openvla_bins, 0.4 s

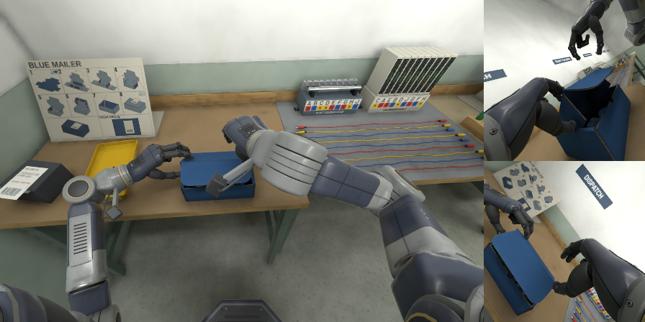R -8 -28 478, -3 28 96, -48 -85 24, 52, tips 15 14 125, 23 81 126, 6 80 126, -10 40 66, -21 39 60. L -170 11 573, 68 9 72, -48 80 35, 52, tips 15 -13 125, 24 -81 126, 6 -80 125, -10 -40 66, -21 -39 60. Base. Head 0 48. Camera 1405, 0 -67 -75

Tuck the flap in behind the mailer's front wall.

83 144 150 113 130 127 137 128 128 128 128 128 128 128 128 128 128 128 128 128 128 128 128 128 128 128 128 128 135 128 128 128 128 128 128 128 128 128 128 128 128 128 128 128 128 128 128 128 128
